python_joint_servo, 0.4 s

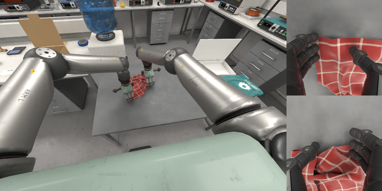R joints 89 -3 -138 33 -65 31 -46, 695 -172 804, 0 -15 -99, -100 0 -1, 55, tips 0 -37 145, 23 36 147, 0 36 147, -23 36 147. L joints 94 4 -122 74 -60 13 -4, 575 28 798, 0 0 -100, 97 24 0, 56, tips 0 37 145, 23 -36 146, 0 -36 146, -23 -36 147. Torso joints 713. Base. Head -10 55. Camera 128 -13 1428, 56 -10 -82, -17 -98 0
right.servo_j([1.552, -0.050, -2.403, 0.582, -1.132, 0.542, -0.800])
right.gripper.move(0.055)
right.move_thumb(0.000, -0.037, 0.145)
right.move_index(0.023, 0.036, 0.147)
right.move_middle(0.000, 0.036, 0.147)
right.move_ring(-0.023, 0.036, 0.147)
left.servo_j([1.648, 0.078, -2.128, 1.288, -1.052, 0.219, -0.077])
left.gripper.move(0.056)
left.move_thumb(0.000, 0.037, 0.145)
left.move_index(0.023, -0.036, 0.146)
left.move_middle(0.000, -0.036, 0.146)
left.move_ring(-0.023, -0.036, 0.147)
torso.move(0.713)
base.move(0.000, 0.000, 0.000)
head.move(-0.174, 0.961)

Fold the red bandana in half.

right.servo_j([1.543, -0.055, -2.410, 0.570, -1.126, 0.546, -0.800])
right.gripper.move(0.056)
right.move_index(0.023, 0.035, 0.147)
right.move_ring(-0.023, 0.035, 0.147)
left.servo_j([1.640, 0.073, -2.132, 1.276, -1.048, 0.219, -0.082])
left.move_thumb(0.000, 0.038, 0.145)
left.move_middle(0.000, -0.035, 0.146)
